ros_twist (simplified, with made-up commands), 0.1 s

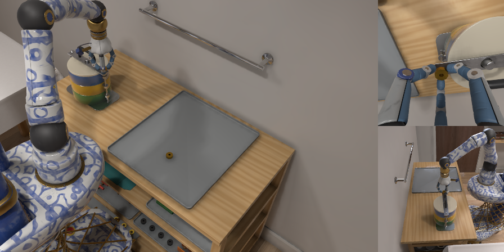R 462 222 196, -1 0 -100, 63 77 -1, 27, tips 0 -20 146, 19 11 146, -20 11 146. Base. Camera -299 -773 1121, 57 41 -71, 63 -78 5

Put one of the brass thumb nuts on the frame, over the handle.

twist: {linear: {x: 0.005, y: -0.001, z: 0.019}, angular: {x: 0.00, y: 0.00, z: 0.00}}
gripper: {position: 0.029}
thumb: {thumb_x: 0.000, thumb_y: -0.010, thumb_z: 0.000}
index: {index_x: 0.000, index_y: 0.000, index_z: 0.000}
middle: {middle_x: 0.000, middle_y: 0.000, middle_z: 0.000}
cmd_vel: {linear: {x: 0.000, y: 0.000}, angular: {z: 0.00}}
